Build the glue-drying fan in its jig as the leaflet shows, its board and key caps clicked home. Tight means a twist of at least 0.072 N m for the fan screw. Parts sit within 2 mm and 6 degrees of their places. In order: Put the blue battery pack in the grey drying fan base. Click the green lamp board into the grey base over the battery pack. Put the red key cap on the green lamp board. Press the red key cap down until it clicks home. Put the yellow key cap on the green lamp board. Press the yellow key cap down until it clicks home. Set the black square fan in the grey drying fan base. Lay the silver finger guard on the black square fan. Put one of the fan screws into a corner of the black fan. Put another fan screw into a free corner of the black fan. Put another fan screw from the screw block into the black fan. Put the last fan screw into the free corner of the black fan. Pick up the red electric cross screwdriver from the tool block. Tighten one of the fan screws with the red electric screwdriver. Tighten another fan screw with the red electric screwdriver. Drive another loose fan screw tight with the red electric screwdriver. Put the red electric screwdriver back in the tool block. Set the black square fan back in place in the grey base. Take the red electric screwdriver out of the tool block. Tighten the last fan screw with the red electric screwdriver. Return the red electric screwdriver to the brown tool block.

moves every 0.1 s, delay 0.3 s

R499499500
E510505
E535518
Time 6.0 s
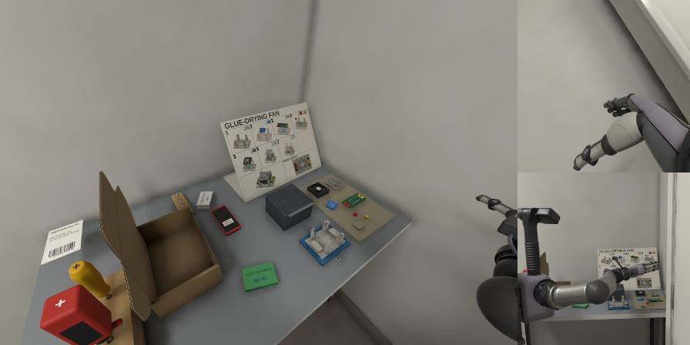C536 R614558310526500596592469475081t513490603i518589604m503590605r489590602e608562207 E524536

E567535
E593548
E600552
E587545
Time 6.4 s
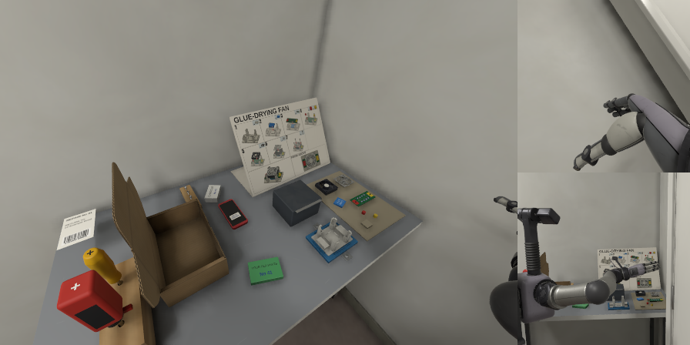C540 R623557297538500593588469464081t513490603i518589604m503590605r489590602e605560195 E531540

R499500501 E556529
hold
hold
hold
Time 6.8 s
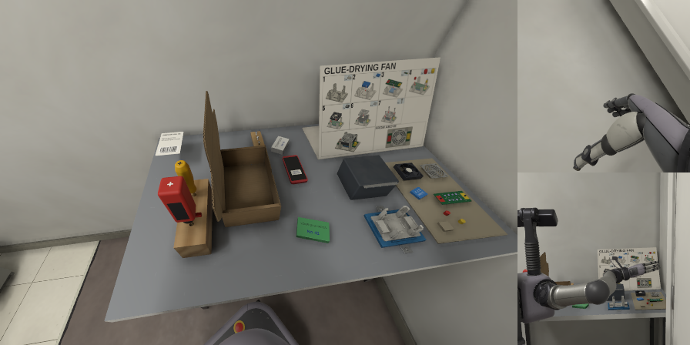C551 R639553250569500572569469434081t513490603i518589604m503590605r489590602e585556161 E553551

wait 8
R499499501
hold
hold
R498499501 B500499503
B500495511
R499499501 B500489522
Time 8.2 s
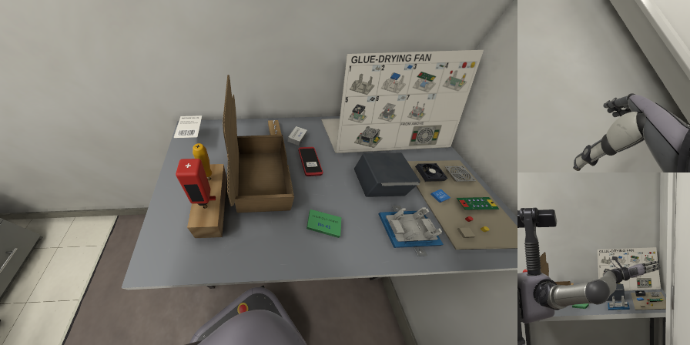C552 R640553245572500569566469431081t513490603i518589604m503590605r489590602e582556159 E555552

B500483534
B500478545
B500473555
B500470563
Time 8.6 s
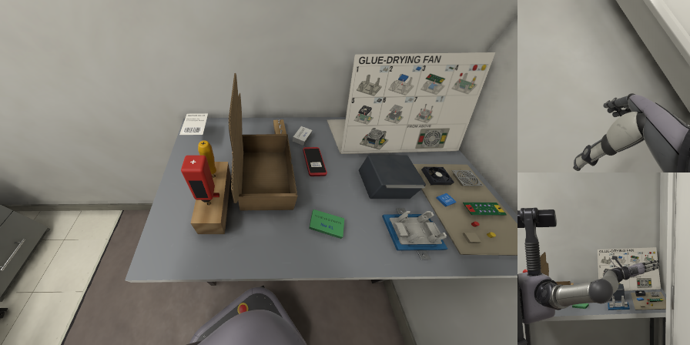C552 R640552245572500569566469431081t513490603i518589604m503590605r489590602e583556159 E555552

B501467569
B501464574
B501462577
B502462578
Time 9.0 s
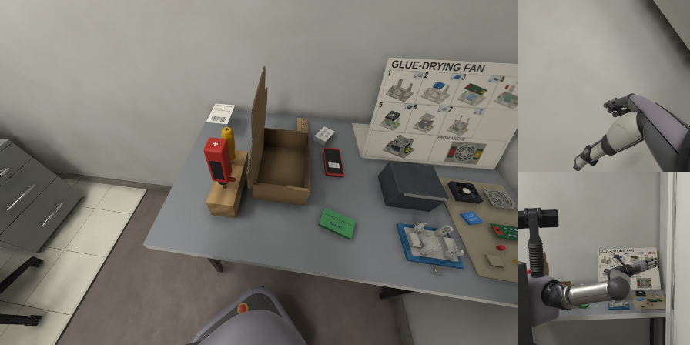C552 R640552245572500569566469431081t513490603i518589604m503590605r489590602e583556159 E555552

B502463577
B501465574
B501467570
B501470563
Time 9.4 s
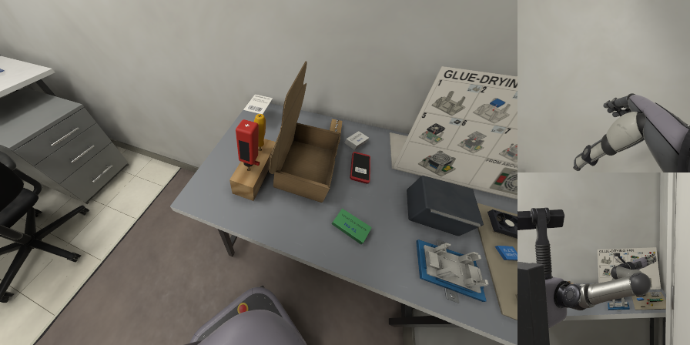C552 R640552246572500569566469431081t513490603i518589604m503590605r489590602e582556159 E555552

B500473555
B500478545
B500483535
B500489523
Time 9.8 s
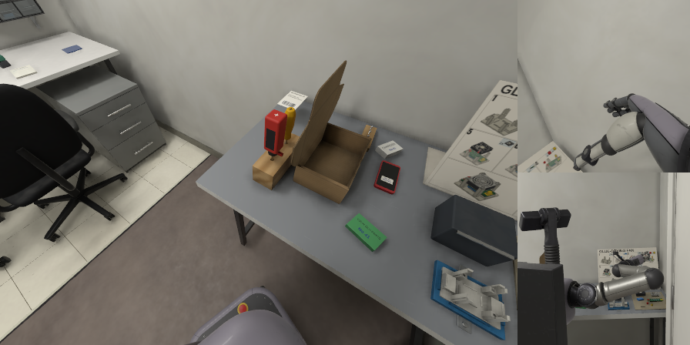C552 R640552246572500569566469431081t513490603i518589604m503590605r489590602e582556159 E555552

B500495511
hold
hold
hold
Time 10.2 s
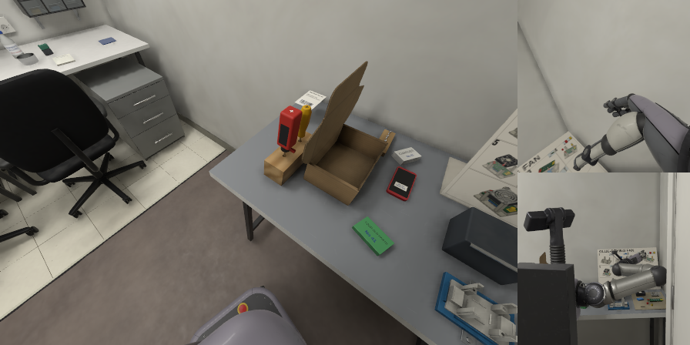C552 R640552246572500569566469431081t513490603i518589604m503590605r489590602e582556159 E555552

hold
E497500
E482498
E456496
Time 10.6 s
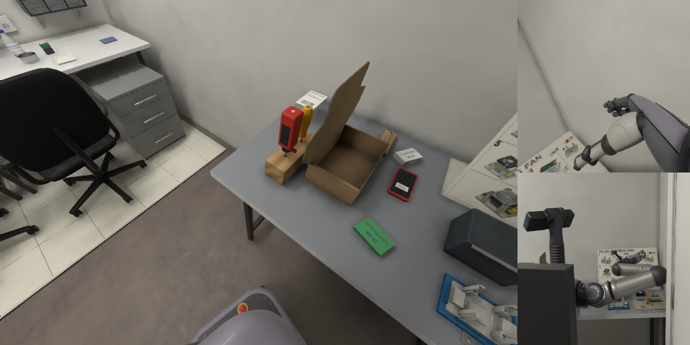C552 R640552246572500569566469431081t513490603i518589604m503590605r489590602e582556159 E555552

E424493
E393490
E368487
E352486
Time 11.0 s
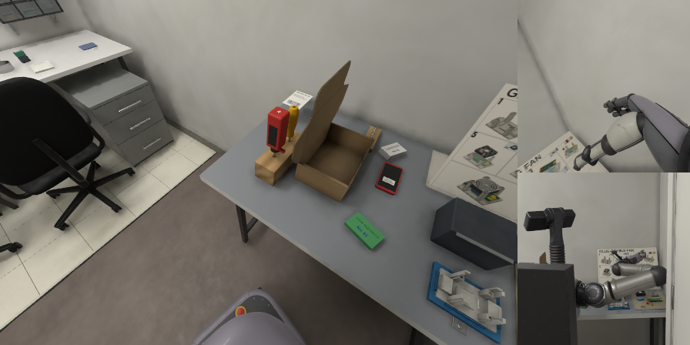C551 R636553266561500580576469442081t513490603i518589604m503590605r489590602e593556171 E546551

E344485
E346485
E356486
E376488
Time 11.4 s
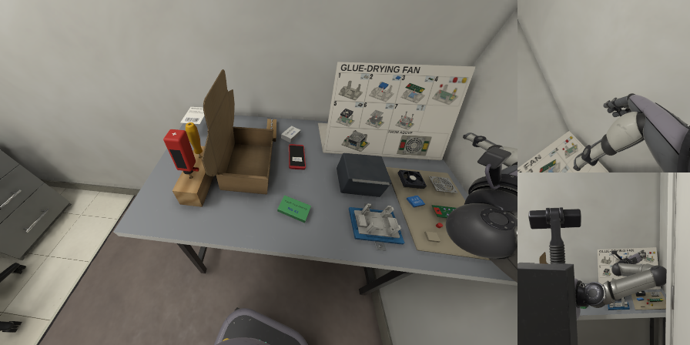C548 R593554334505500600595469496081t513490603i518589604m503590605r489590602e611557232 E512548

E404491
E438494
hold
hold
